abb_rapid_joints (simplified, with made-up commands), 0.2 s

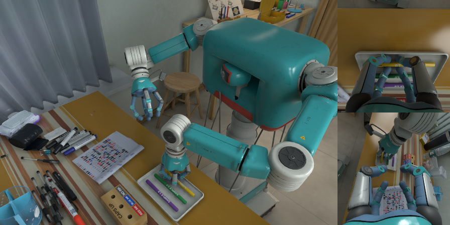R joints 60 36 -32 106 77 -72 83, 496 -24 186, 21 74 -64, 96 -29 -1, 42, tips 0 -27 123, 27 0 123, 0 27 123, -27 0 123. L joints 73 36 -64 90 76 -91 30, 493 124 17, 1 0 -100, -82 58 -1, 20, tips 0 17 123, 17 0 123, 0 -17 123, -16 0 123. Torso joints 325. Base. Camera 787 529 680, -44 -66 -61, -83 55 0
T_ROB_R: MoveAbsJ [60.4,35.6,-32.5,106.3,77.2,-71.8,83.4], v10, fine, tool0;
T_ROB_R: g_MoveTo 41.5;
T_ROB_R: Set_thumb [0.0,-27.5,123.1];
T_ROB_R: Set_index [27.4,0.0,123.3];
T_ROB_R: Set_middle [0.0,27.4,123.3];
T_ROB_R: Set_ring [-27.4,0.0,123.3];
T_ROB_L: MoveAbsJ [72.8,36.3,-64.1,90.1,75.5,-91.4,30.4], v10, fine, tool0;
T_ROB_L: g_MoveTo 20.2;
T_ROB_L: Set_thumb [0.0,16.5,123.3];
T_ROB_L: Set_index [17.2,0.0,123.1];
T_ROB_L: Set_middle [0.0,-17.1,123.1];
T_ROB_L: Set_ring [-16.2,0.0,123.4];
Set_torso [325.0];
Set_base [0.0,0.0,0.0];

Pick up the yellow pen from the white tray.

T_ROB_R: MoveAbsJ [60.4,35.6,-32.5,106.2,77.2,-71.8,83.3], v10, fine, tool0;
T_ROB_R: g_MoveTo 41.7;
T_ROB_R: Set_thumb [0.0,-27.4,123.1];
T_ROB_R: Set_index [27.9,0.0,123.5];
T_ROB_R: Set_middle [0.0,27.9,123.5];
T_ROB_R: Set_ring [-27.9,0.0,123.5];
T_ROB_L: MoveAbsJ [72.7,36.3,-64.1,90.0,75.6,-91.4,30.3], v10, fine, tool0;
T_ROB_L: g_MoveTo 2.3;
T_ROB_L: Set_thumb [0.0,13.0,123.0];
T_ROB_L: Set_index [12.7,0.0,123.1];
T_ROB_L: Set_middle [0.0,-12.5,123.0];
T_ROB_L: Set_ring [-12.5,0.0,123.0];
Set_base [-0.1,0.0,0.0];
